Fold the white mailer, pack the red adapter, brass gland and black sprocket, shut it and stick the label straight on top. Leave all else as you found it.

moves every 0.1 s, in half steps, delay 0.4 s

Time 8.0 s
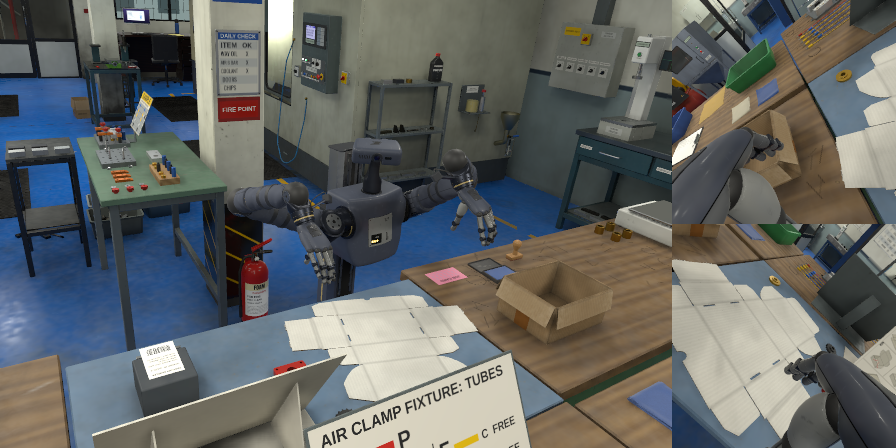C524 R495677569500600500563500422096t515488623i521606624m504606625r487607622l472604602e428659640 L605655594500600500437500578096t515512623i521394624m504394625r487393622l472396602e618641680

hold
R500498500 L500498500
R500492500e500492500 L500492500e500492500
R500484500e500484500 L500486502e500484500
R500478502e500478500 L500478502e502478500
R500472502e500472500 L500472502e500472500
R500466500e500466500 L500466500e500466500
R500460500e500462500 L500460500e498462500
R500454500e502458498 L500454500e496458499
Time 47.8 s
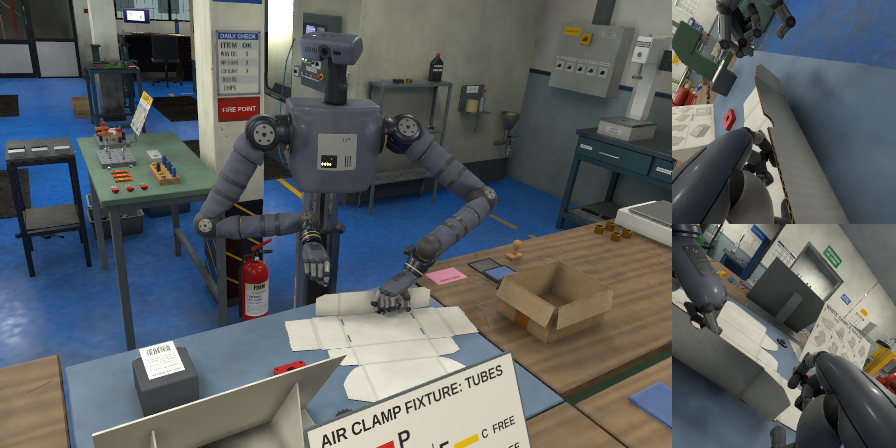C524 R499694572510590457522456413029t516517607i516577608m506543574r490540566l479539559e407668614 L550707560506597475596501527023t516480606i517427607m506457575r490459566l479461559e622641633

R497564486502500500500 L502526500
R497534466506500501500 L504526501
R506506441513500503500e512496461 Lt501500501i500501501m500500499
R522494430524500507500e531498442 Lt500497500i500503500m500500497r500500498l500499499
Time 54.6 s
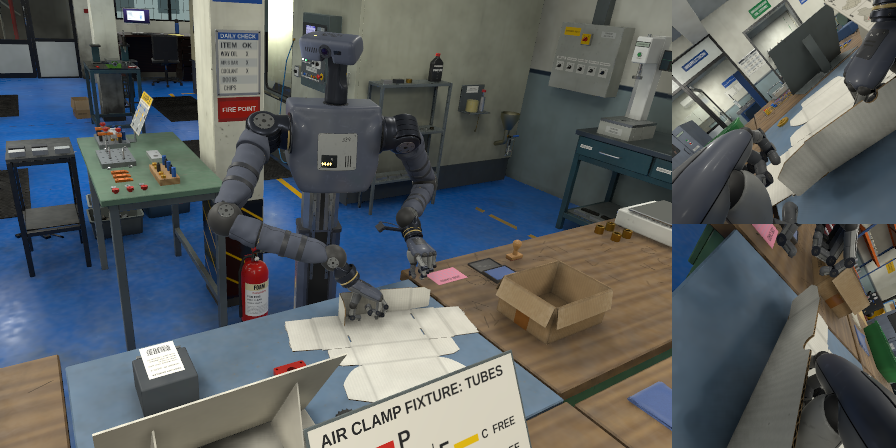C524 R533712556506597475598499521023t517520606i517573607m506543574r490540566l479540560e431642567 L572695590511590458478544587029t516483607i516423608m506457574r490460566l478461559e589656708

Rt501499502 L505490425528500508500i499500500
L477486431535500509500i499499500
Ri499501503 L456488446534500507500t500497499i500502500
L447490462528502506500i500503499
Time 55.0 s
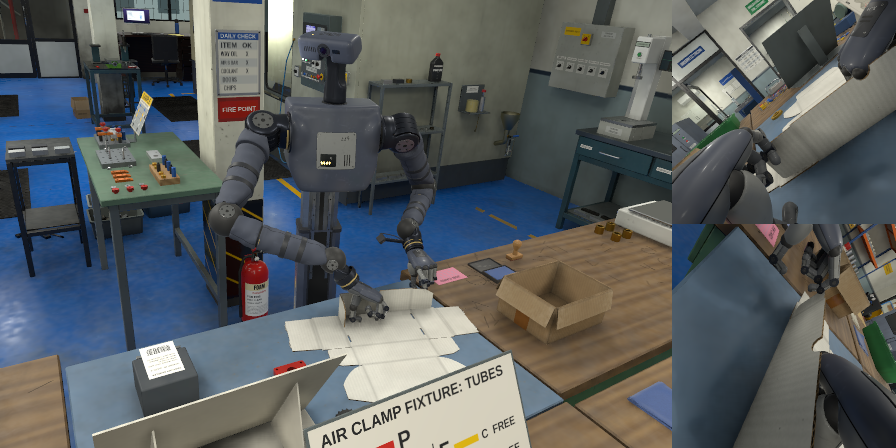C524 R533712556507596474598499521022t516521605i517573606m506543574r490540566l479540560e431642567 L574703585510592462477540589029t516483607i516423608m506457574r490460566l478461559e594660697

Rt501500501i500500502 L452494475522502506500t500493499i501507499m500500497r500500497l501499498
Rt500504500i500497500m500500498r500500498l500500498 L465498487513500503500t501490498i502510497
Rm500500497r500500497 L476500493m500500497r500500497l501499497
Rt500503500m500500497l500500497 L483500496t501492498i501507498m500500497r500500497l501500498e494506491
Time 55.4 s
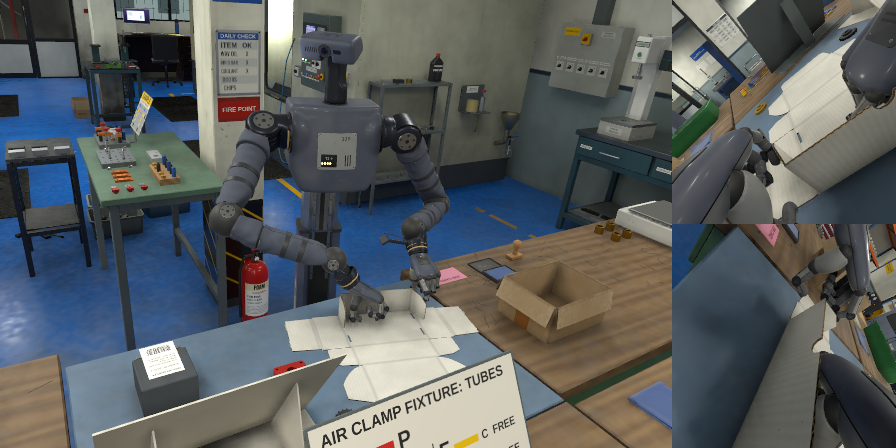C524 R533712556507596474598499521022t516521606i517572606m506543574r490540566l479540560e431642567 L568701573505599484476517596027t516482606i516424607m506457574r490460566l478461559e596669673

Rt501501501i500499501m500500497r500500497 L483500497t501495499i500502500m500500497r500500497l500500498
Ri500500502m500500497r500500497l500500498 L485500497t501495499i500501500m500500497r500500497l500500498
Rt502499502r500501498 L487500497t501498499i500499500m500500497r500500497l500500498
Ri500501502r500501500 L491502498t501497499i500501500m500500497l500499498
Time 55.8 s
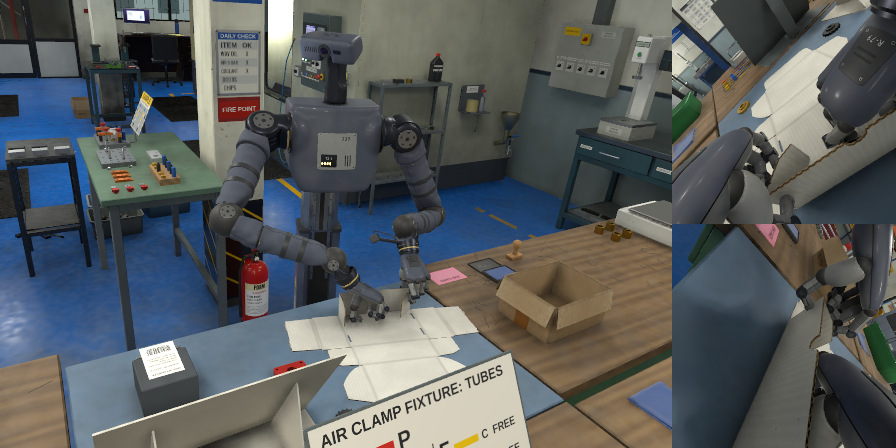C524 R534712556507596474598499521020t515522605i517571605m506543572r490540564l479540558e432642567 L561700571503600492476509597015t516475605i518434605m506456571r490460563l479460557e592672668

Rm500500501l501500501 L492502500t501499499i500499500m500500497r500499497l500499498
Rm500500502r500500502 L492502500t501498499i500501500m500500497l500499498
Rm500500503l500500502 L492502502t501500500i500499501m500500497r500499498l500499498
Rr500500502 L493502506t500499500i500501500m500500497r499499499
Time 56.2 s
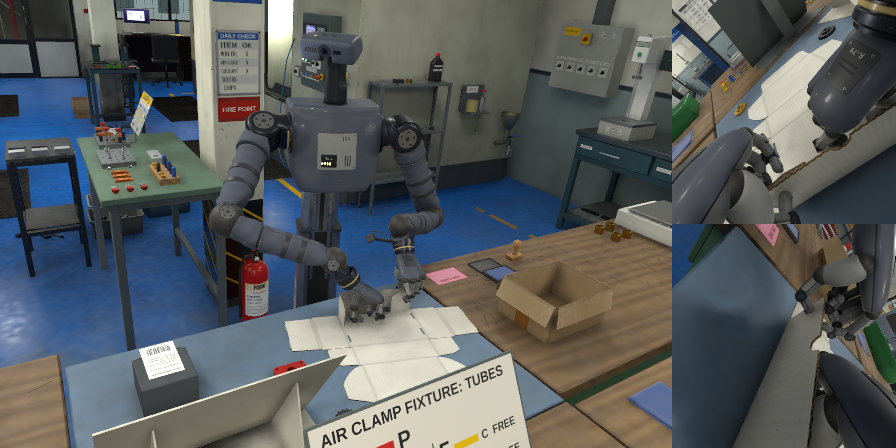C524 R533712556507596474598499521020t515523605i517571605m506543569r490541561l478540555e432643567 L558700571503600492476509597011t516472605i518436605m506455568r490460559l479460554e591673667

Rt501498502 L493502508t500498500r499499499l500499499
Rm500500501 Lt501493499i501509498r499498499
Rl501500501 Lt501490497
Ri499502502m500500501r500499501 L500502498t501490497i501508498
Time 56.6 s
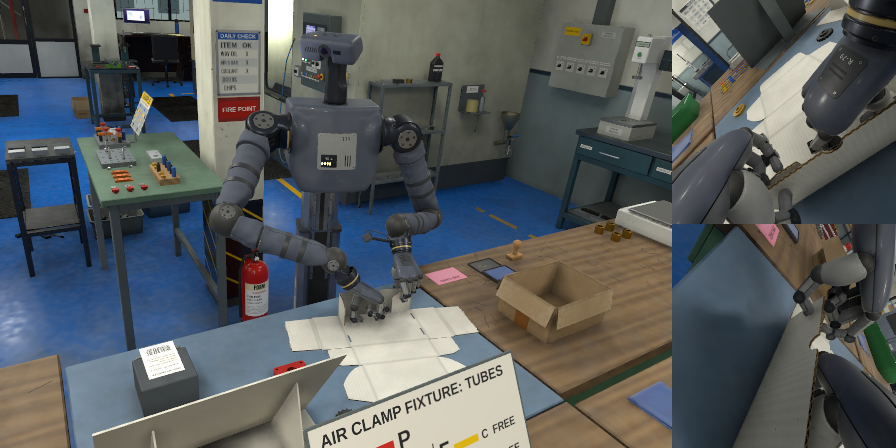C524 R533712556507596474598499521020t515523605i517571605m506543571r490541563l479540557e432643567 L556700572503600491476509597010t517471604i518436605m506455563r490459557l478459551e589673668

Lt501491497i501506499
Lt501491497
L501502496i501505499
L503502493496506501500t502493497i501505499
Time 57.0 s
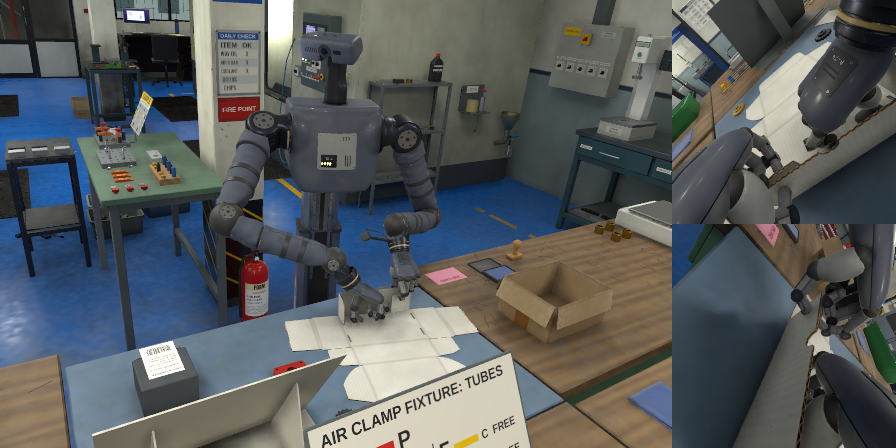C524 R534712556507596474598499521020t515523605i517571605m506543572r490541564l479540558e432643567 L555700573503600491476509597001t517465604i519443604m506455562r490457556l478458551e589673668

L505500493492514500500t501496498i500503499
L505496493489516498500t500499499i500501499
L509488492489516498500t499500500i500500499
L515468495487516499500t499501500i500499499
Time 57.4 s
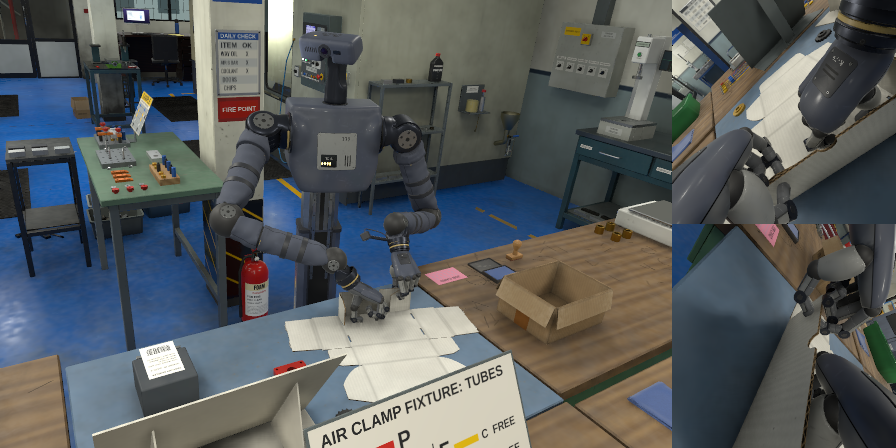C524 R534712556507596474598499521020t515523605i517571605m506543573r490540565l479540558e432643567 L555700573502600491476510597000t517463605i519443605m506455562r490457556l478458551e590673669

L522452497489516498500t499499499i500501499
L530450496492518500500t499500500i500499500
R494520499502500502500m500500501 L537456490494522499500t500502499i500497500
R493498497509508502500t501497502i499503502r500500501 L542470477500530498500t500507500i499493501m500501505r500502504l500502504
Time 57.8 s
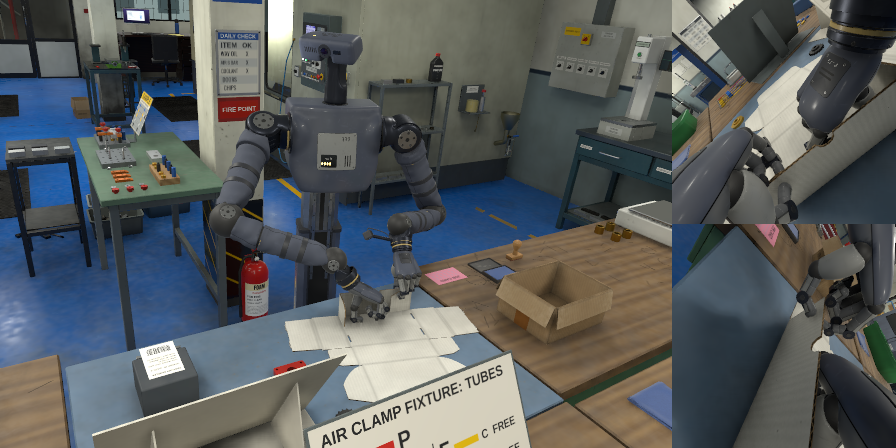C524 R534712556507596474598499521020t515523605i517571605m506543573r490540565l479540558e432643567 L556698572502598483488517598001t518465606i519442606m506455562r490457556l478458551e597669671

R496476489515516503500t501496502l500499501 L547482461503534497500t501505501i499495502m500501506r500501504l500501503
R505468456516518501500i500503501m500500501 L550486448506536499500t500506502i499494502m500500506r500502507l501502506
R511476426516518501500i500501500 L551486442506538499500t500505501i499495501m500500506l500500503
R509490406517518503500 L551490440506538499500m500500506r500500504l500500503
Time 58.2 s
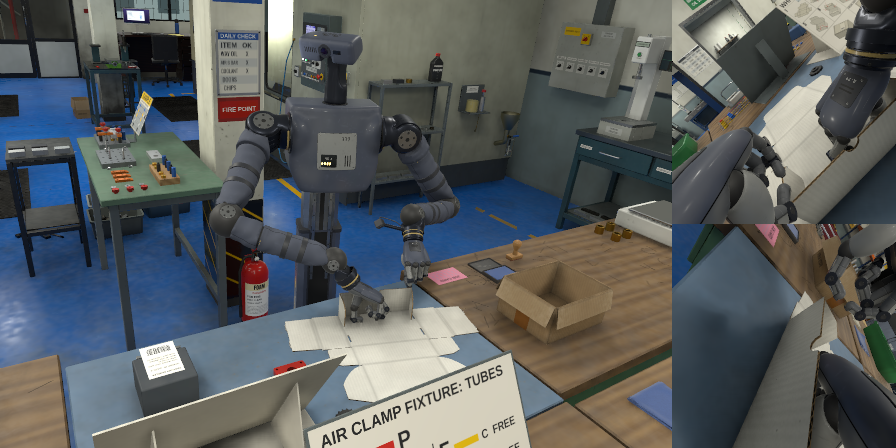C524 R533712556506597476598499520020t515523605i517572606m506543573r490540565l479540558e431642566 L563688571500597477503523597003t517466605i519440605m506455562r490457556l478458551e611659670

R503498397517518503500 L547494441506536499500t500503500i500497501r500500502l500500502
R486504395516518501500t500503499i500497499m500500499 L543498444506536499500r500500502
R473508401515516501500t500501500i500500501m500501500 L540506449503536497500t500502500i500498500m500500501
R477506439510510500500t500504499i500497499m500500499r500500499l500501499 L538516449503536497500r500500502l501500501
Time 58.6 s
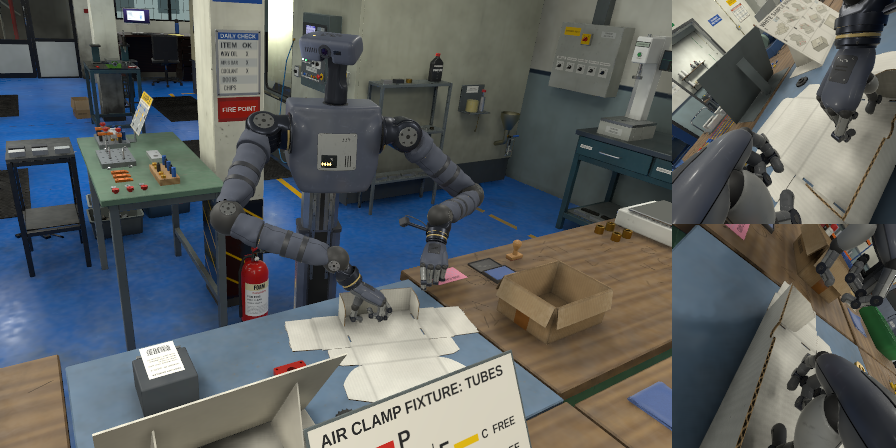C524 R534707545502599488600499506025t516519607i517575607m506543574r490540566l479539559e436638563 L573684559496598481531519593014t517473606i517433607m506456571r490460563l478460556e625644658

Rt500499500i500500501m500500501r500500501l500501500 L538526447506538499500t499502500i499498500
Rt500502499i500497499m500500499r500500499 L534534450506538499500l501501501
Rt501499501i500501501m500500501r500500501l500500501 L530542457503538497500t499502500i499498500
L522548469503538497500t500502500
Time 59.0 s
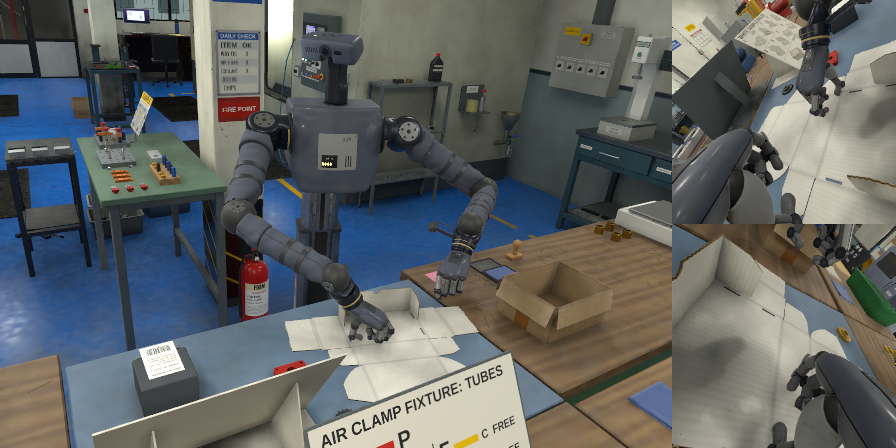C524 R531708524500600500600500494023t516520606i516574607m506544574r490540566l479539559e442638562 L583685548494599487555514582018t517476606i517430608m506456574r490460565l478460558e627640646

Rt500499501 L512552481503534497500i500499500
L504566491502522498500
R500500500 L502574498
L500552502502502498500
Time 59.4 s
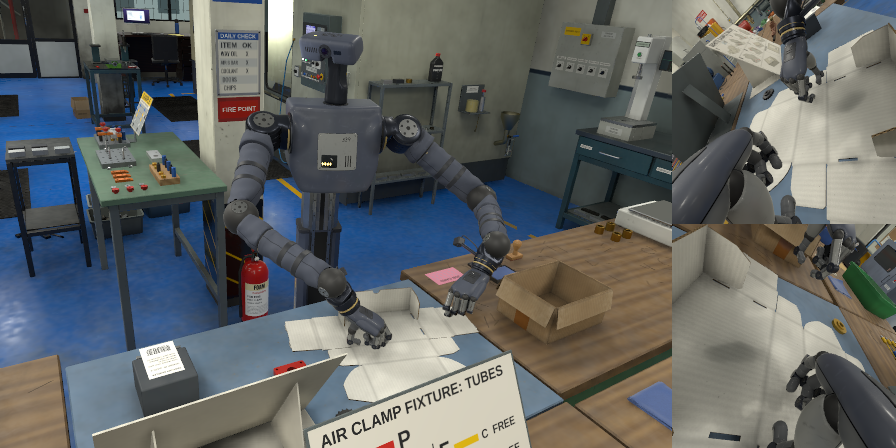C524 R531708524500600500600500493022t517521606i517572607m506543574r490540566l479539560e442638562 L590693538492599493576511564020t516478606i517428608m506456574r490460566l479461559e620643631

L502518502
hold
hold
R496518501
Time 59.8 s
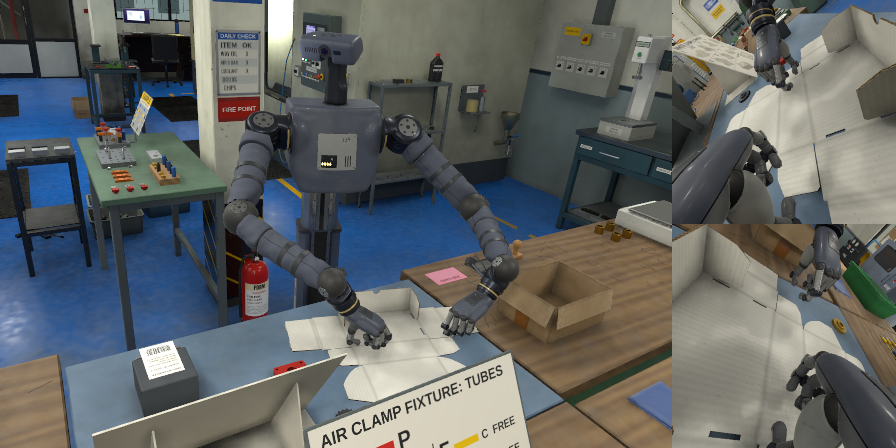C524 R530708523500600500600500493023t516521607i517573608m506543574r490540566l479539560e442638562 L591707536492600496584509553022t517479606i517428608m506456574r490460566l479461559e614647625

R494534499e507510505
R496536499 L496504499
R498530498 L494508499
R498530500 L489520496
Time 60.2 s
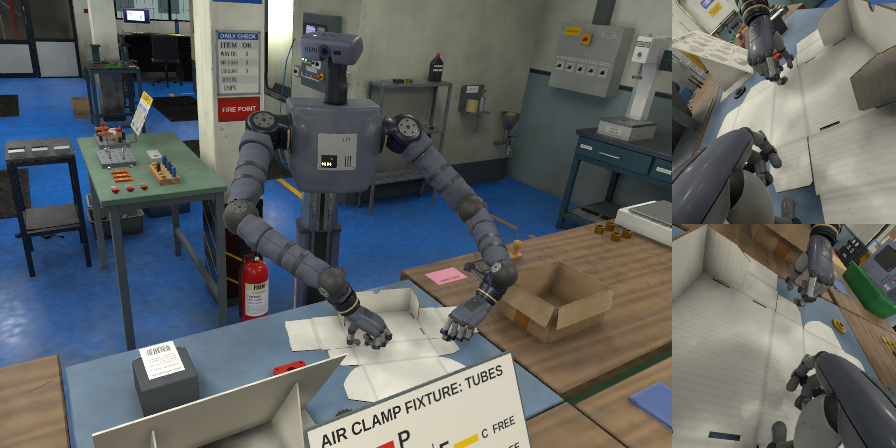C524 R530710523500600500600500493023t516521607i517573608m506543574r490540566l479539560e442638563 L591708536493600496585508553022t517479606i517428608m506456574r490460566l479461559e614647625

R498530500500500502500 L488528490
Ri499501502 L485522489
Rt500499502 L486510491
L484504491
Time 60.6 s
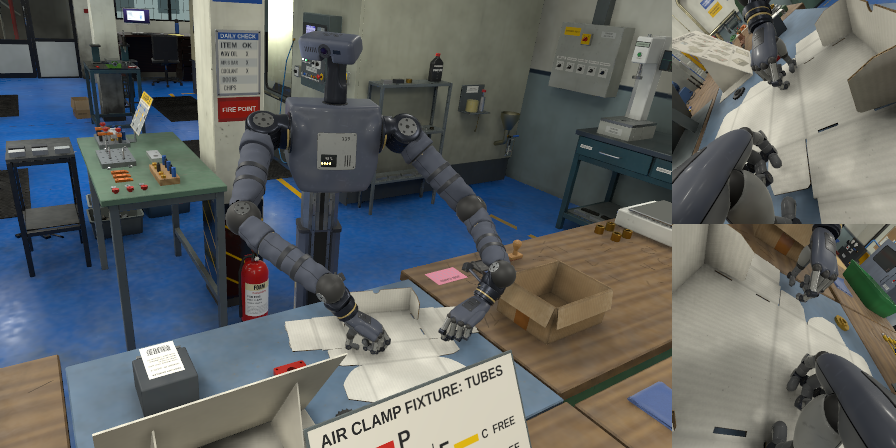C524 R530712523501600499600499493022t516521605i517573606m506543574r490540566l479539560e444639563 L590709537493600495585508553022t517479606i517428608m506456574r490460566l479461559e613648624

L484504491
Ri499502503 L488504492
L494506493
Rt500499502
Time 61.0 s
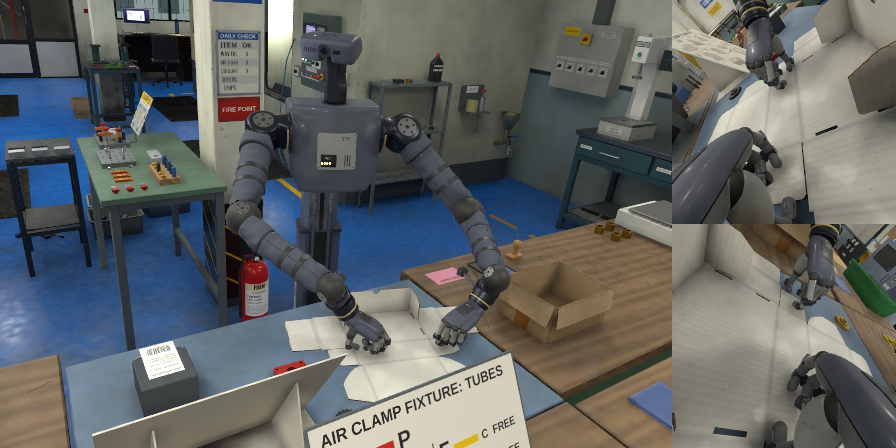C524 R530712523500600499600500493023t516521605i517573606m506543574r490540566l479539560e444639563 L586712535493600495584508553022t516479606i517428608m506456574r490460566l479461559e611649623

L501504494
Rt500499503i499503504 L501500494t500499500
L501496494
Ri499504504 L503490493
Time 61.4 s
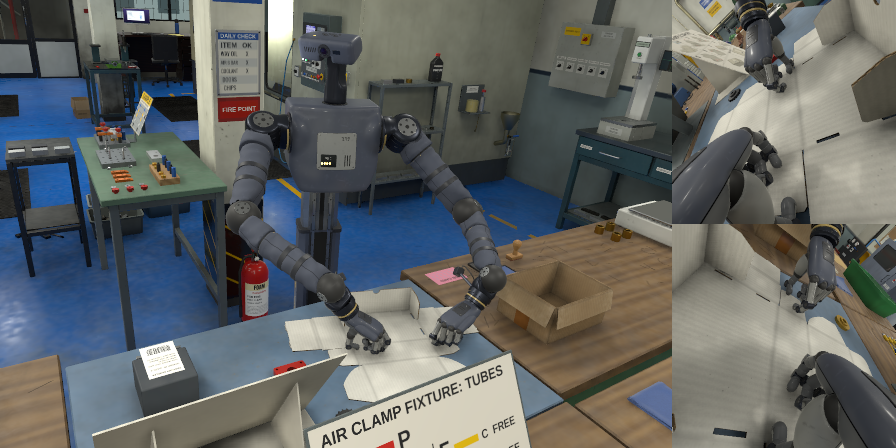C524 R530712523500600499600500493023t516520606i517572606m506543574r490540566l479539560e444639563 L584712535493600495584508553022t516479606i517428608m506456574r490460566l479461559e610650623

Ri498505504 L501486494
L499482494
L494480493
Ri498506504 L492480491
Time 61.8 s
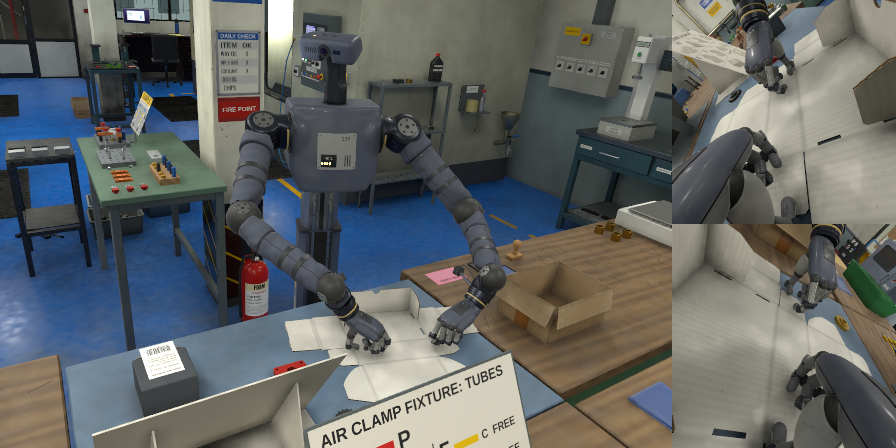C524 R530712523501600499600499493023t517520606i517572607m506543574r490540566l479539560e444639563 L584710535493600495585508553021t516478606i517428608m506456574r490460566l479461559e611649623

L490480492
Rt499500503i498507504 L486480491t500501500
L481482490
L477486489e503492495
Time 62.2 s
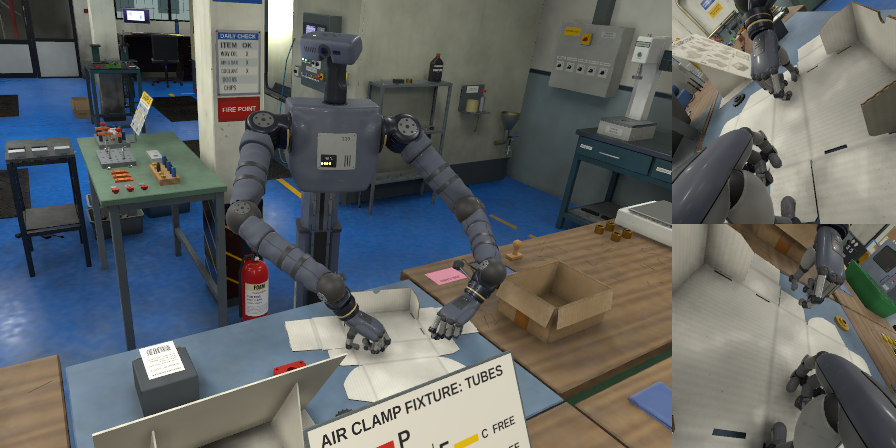C524 R530712523501600499600499493023t516520606i517572607m506543574r490540566l479539560e444639563 L582705534493600495585508553021t516478606i517428608m506456574r490460566l479461559e612648624

Ri498508504 L479486488500500502500t500503500i500497500
L498486492499500504500
Ri498509504 L520490498497500507500i500496500
L539504502498500511500t499503501i499497500
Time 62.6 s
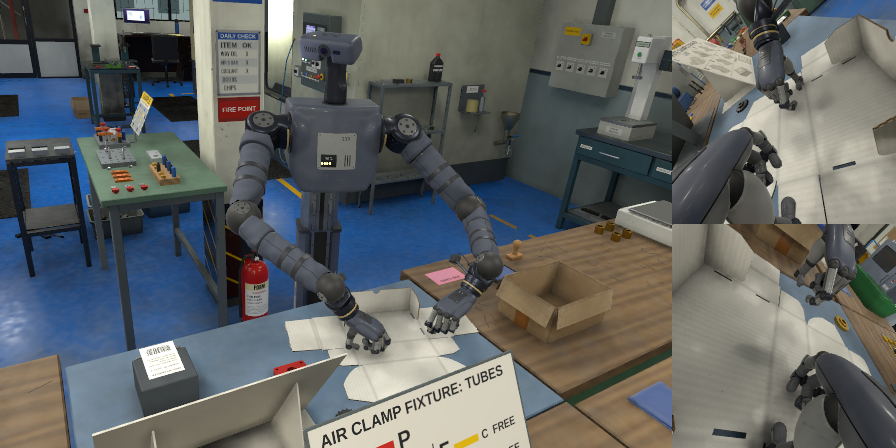C524 R530712523501600499600499493023t516520606i517572607m506543574r490540566l479539560e444639563 L578700534493600495585508553022t516479606i517428608m506456574r490460566l479461559e613647623

L550520504498500511500
Rt500500502i498509504 L546540505500500510500
L535556503500500508500
Ri498510504 L516556499
